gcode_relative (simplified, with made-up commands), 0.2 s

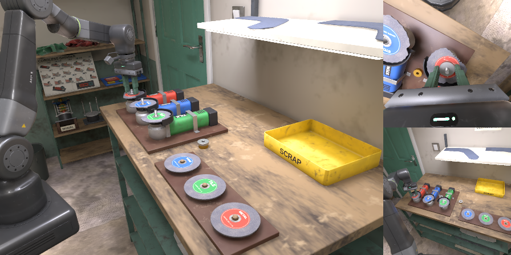R 592 156 111, 0 0 -100, -22 97 0, 36. Base. Camera -54 -884 474, 62 67 -42, 71 -70 -7

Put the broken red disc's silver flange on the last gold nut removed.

G91 G1 X0.0 Y0.3 Z3.5 A0.0 B0.0 C0.0 S0.4
